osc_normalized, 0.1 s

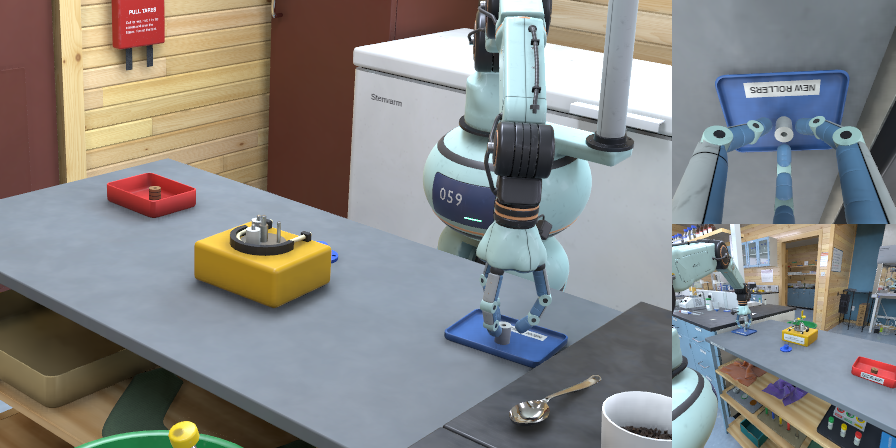R 544 387 36, 1 0 -100, 44 90 1, 31, tips 0 -24 147, 20 12 146, -20 12 146. Base. Camera 1761 1098 680, -72 -61 -35, -66 75 5

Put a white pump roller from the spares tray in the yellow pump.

[0.000, 0.001, -0.004, 0.000, 0.000, 0.000, 0.57, 0.000, 0.016, 0.000, -0.013, -0.010, 0.000, 0.013, -0.007, 0.000, 0.000, 0.000, 0.000]
